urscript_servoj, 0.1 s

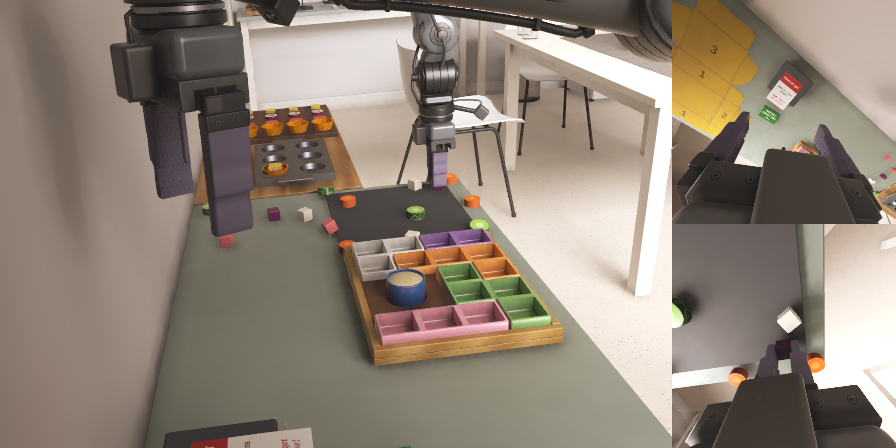R joints -35 49 -68 60 18 -4 88, -177 -461 30, 0 0 -100, -24 -97 0, 21. L joints -1 13 -24 114 25 -108 13, 394 187 337, 5 4 -100, 22 -98 -3, 94. Torso joints 752. Base. Camera 462 658 517, -32 -86 -41, -93 37 -7
servoj([-0.6111, 0.8511, -1.1951, 1.0486, 0.3109, -0.0766, 1.5312]) # right
rq_move(199) # right
servoj([-0.0182, 0.2191, -0.4213, 1.9931, 0.4424, -1.8886, 0.2318]) # left
rq_move(0) # left
set_torso([0.752])
set_base([0.000, 0.000, 0.0000])

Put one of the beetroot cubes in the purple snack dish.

servoj([-0.6170, 0.8612, -1.1939, 1.0653, 0.3133, -0.0827, 1.5312]) # right
rq_move(203) # right
set_base([0.000, 0.000, -0.0001])
